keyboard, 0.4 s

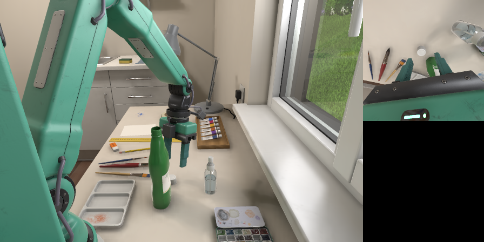R -33 382 606, -11 98 -17, 73 -4 -68, 56. Camera 461, -1 39 92, 100 4 0

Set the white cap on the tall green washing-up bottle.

> a3 f2 w2 k1 q1 j1
